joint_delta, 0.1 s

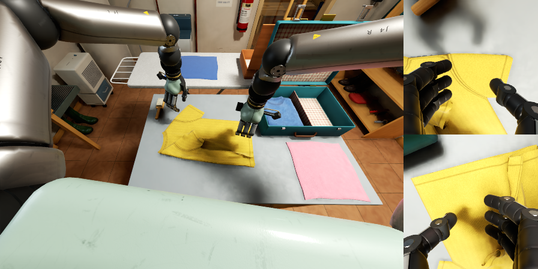R joints 118 27 -121 114 -64 15 2, 480 -121 96, 0 0 -100, -99 13 0, 36, tips 0 -28 144, 23 26 146, 0 26 146, -23 26 146. L joints 112 28 -120 90 -71 18 -59, 585 191 95, 0 0 -100, 87 -49 0, 51, tips 0 35 145, 23 -33 147, 0 -33 147, -23 -33 147. Torso joints 705. Base. Head 8 58. Camera 129 15 576, 52 7 -85, 14 -99 0

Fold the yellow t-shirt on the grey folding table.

R499497500497500501500499t500500500i500501500m500500500r500500500 L499501499498501500497499t500500500i500500500r500500500 B499499500
